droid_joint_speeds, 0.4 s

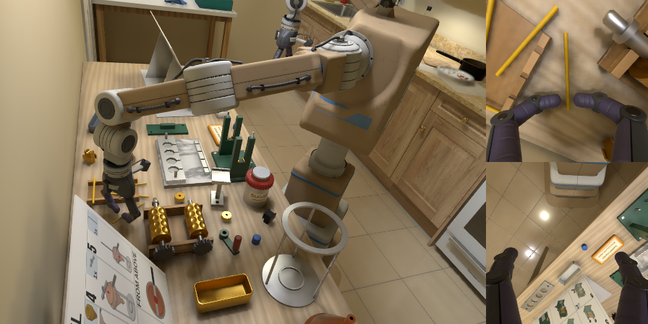R joints 123 -1 -99 110 -70 28 113, 281 -40 245, 0 0 -100, 0 100 0, 126, tips 0 -74 146, 0 74 147. L joints 81 64 -113 54 -61 14 81, 338 616 9, 0 0 -100, -100 7 0, 14, tips 0 16 130, 0 -15 130. Torso joints 585. Base. Camera -139 1016 671, 33 -73 -59, -83 -52 18

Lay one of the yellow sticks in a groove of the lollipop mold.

[0.00, 0.00, 0.00, 0.00, 0.00, 0.00, 0.00, 0.00, 0.000, 0.000, 0.000, 0.000, 0.000, 0.000, -0.08, -0.01, 0.02, -0.02, 0.08, 0.00, 0.02, 0.89, 0.000, 0.000, 0.000, 0.000, 0.000, 0.000, 0.000, 0.000, 0.000, 0.000]
